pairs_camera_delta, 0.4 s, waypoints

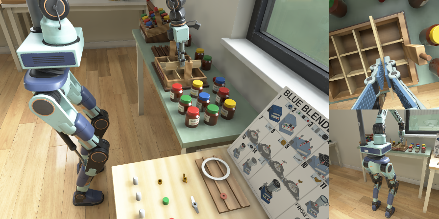R 82 -228 1122, 13 76 64, 26 59 -76, 4. Base. Camera 1395, 4 -80 -60

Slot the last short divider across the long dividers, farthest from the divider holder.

position x=+0 y=+4 z=+2 rotation rx=-0.2 ry=+0.3 rz=+0.3 grip=-4 | base forward=+0 left=+0 turn_left=+0.0
